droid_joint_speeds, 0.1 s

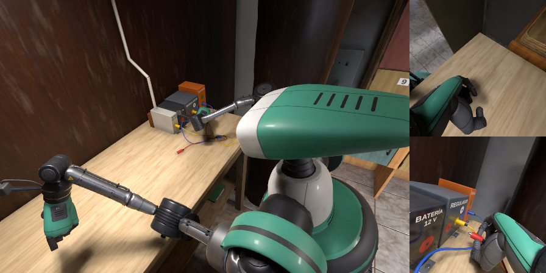R joints 116 44 -120 88 -144 98 -41, 656 -403 44, 43 -42 -80, 2 -88 48, 2, tips 18 34 106, 18 57 107, 6 45 62, -10 43 55, -22 42 51. L joints 81 -7 26 70 -58 -115 123, 638 407 124, 58 17 -79, 77 -44 47, 15, tips 17 -26 107, 17 -68 108, 6 -43 74, -10 -40 66, -21 -39 60. Torso joints 162. Base. Camera 66 412 678, 46 -65 -61, -84 -53 -6

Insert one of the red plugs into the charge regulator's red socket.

[-0.04, -0.08, 0.02, -0.12, 0.03, 0.01, 0.00, 1.00, 0.000, 0.000, 0.000, 0.000, 0.000, 0.000, 0.000, 0.000, 0.000, 0.000, 0.000, 0.000, 0.000, 0.000, 0.000, 0.00, 0.00, 0.00, 0.01, 0.00, 0.00, 0.00, 0.85, 0.000, 0.000, 0.000, 0.000, 0.000, 0.000, 0.000, 0.000, 0.000, 0.000, 0.000, 0.000, 0.000, 0.000, 0.000, 0.000, 0.000, 0.000, 0.00]
